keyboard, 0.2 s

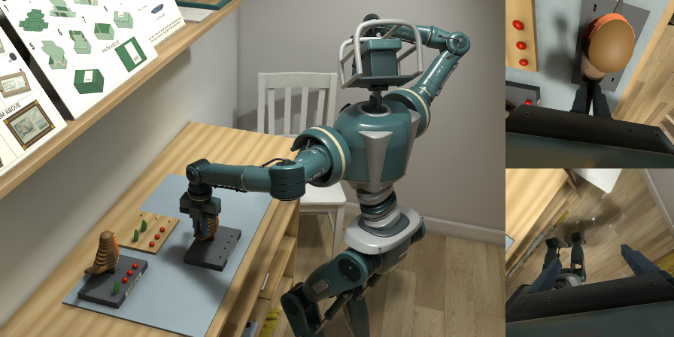R 432 791 1912, 0 100 0, 74 0 68, 110. L -134 1019 1276, -1 100 -2, 95 1 -30, 12. Base. Camera 1979, 1 53 85, 100 -2 0

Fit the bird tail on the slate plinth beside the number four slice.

L> z10
